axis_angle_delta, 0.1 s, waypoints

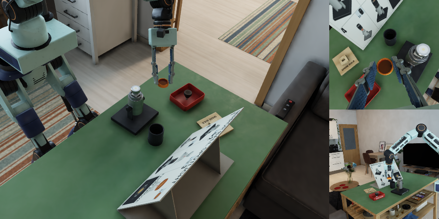R 540 200 946, 40 -36 -85, -67 -75 0, 41. Base. Camera 1016 -513 1670, -37 58 -72, 79 61 9

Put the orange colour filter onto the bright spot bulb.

position: -1.2 -2.1 1.7; rotation: 0.00 0.01 1.00 12.5; gripper: 3.2
base: 0.0 0.0 0.0
